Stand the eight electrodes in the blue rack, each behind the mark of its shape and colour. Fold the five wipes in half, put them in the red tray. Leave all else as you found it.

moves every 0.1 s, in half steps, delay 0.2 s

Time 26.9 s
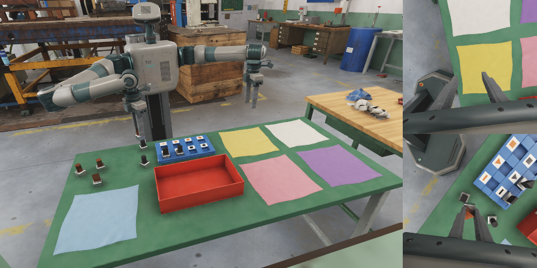C531 R427633480499600500572501430021e342583472 L563618523500600500528500404063e579566606

R621494521498544498500e627492483
R621496521498544498500e626476489
R621498521500544498500e618468493
R615502519500544498500e614478499
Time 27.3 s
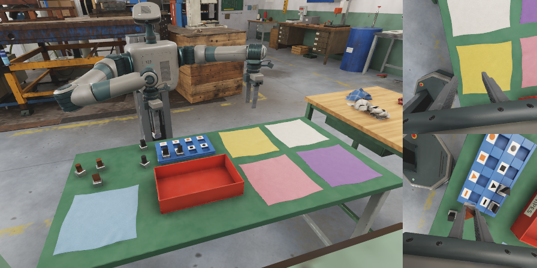C531 R449633483499600500550500413021e367580467 L563618523500600500528500404063e579566606

R593524515500534498500
R565546510498524498500
R532562506
R512564505
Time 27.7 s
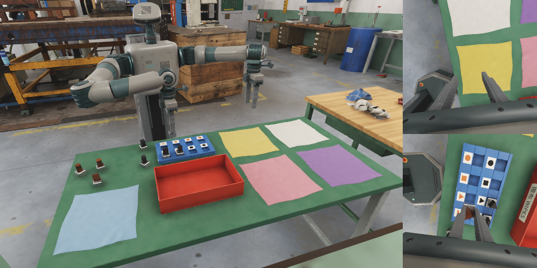C531 R464634486499600500533500406021e380577467 L563618524500600500528500404063e579566606

R502548502
R500534502
R498518502500500500500
hold
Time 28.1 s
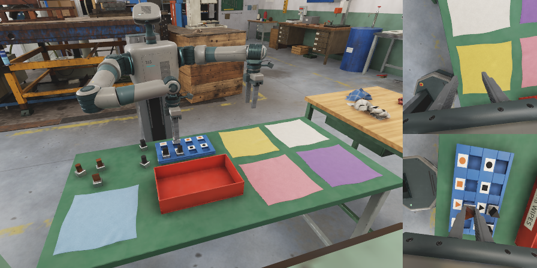C531 R467645486500600500529500404021e384583468 L563618523500600500528500404063e579566606

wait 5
R496498500
hold
hold
hold
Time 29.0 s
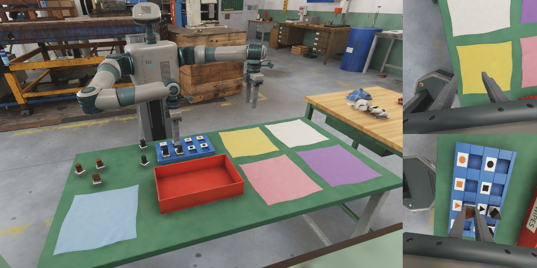C531 R467646486500600500529500404021e384584468 L563618524500600500528500404063e579566606

R496502500
R496504500
R496510502
R496510502
